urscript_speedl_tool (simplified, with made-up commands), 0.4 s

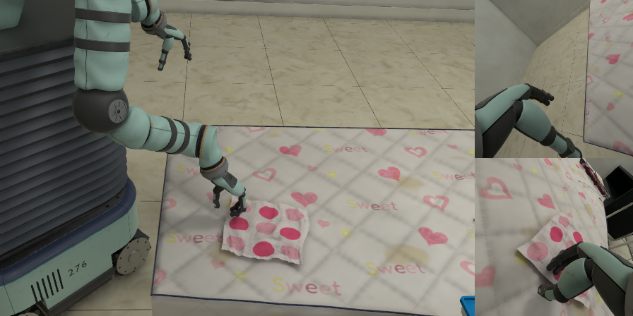R 13 781 847, -20 98 4, 96 20 -21, 26, tips 13 19 104, 19 56 105, 3 60 106. L -139 560 1176, 0 100 0, -67 0 -74, 81, tips 13 10 103, 18 -89 104, 3 -89 105. Camera 812, 3 60 80, 100 -5 0

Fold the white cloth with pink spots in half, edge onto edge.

right: speedl(in_tool([-0.001, -0.005, -0.017, 0.01, -0.01, 0.00]), a=5)
right: rq_move(167)
right: set_thumb([0.000, 0.000, 0.000])
right: set_index([0.000, 0.004, 0.000])
right: set_middle([0.000, 0.000, 0.000])
left: speedl(in_tool([0.000, 0.000, 0.000, 0.00, 0.00, 0.00]), a=5)
left: rq_move(0)
left: set_thumb([0.000, 0.000, 0.000])
left: set_index([0.000, 0.000, 0.000])
left: set_middle([0.000, 0.000, 0.000])
